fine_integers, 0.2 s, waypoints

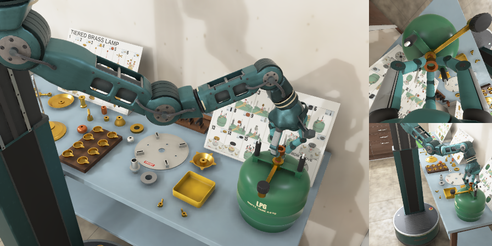R 579 356 263, 0 0 -100, -93 -35 0, 25, tips 0 -19 152, 19 11 152, -19 11 152. Base. Camera 717 -436 928, -39 69 -61, 87 49 0
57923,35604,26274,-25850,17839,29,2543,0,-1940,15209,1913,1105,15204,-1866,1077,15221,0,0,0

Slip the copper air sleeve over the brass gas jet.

58039,35620,25962,-25850,17837,28,1050,0,-1166,14863,1168,736,14919,-1072,481,14824,-2,0,-3
